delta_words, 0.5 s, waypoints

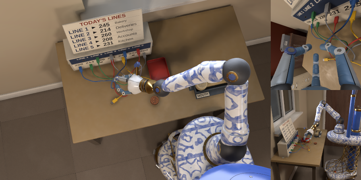R -89 1368 388, -77 57 28, 54 82 -17, 27, tips 0 -22 147, 19 11 147, -19 11 147. Base. Camera 1510, -1 97 25, 100 1 0

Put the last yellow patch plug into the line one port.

R right 19 down 63 near 37 ccw 35 tipright 2 close 1t500501500i500500500m500500500 B500500500
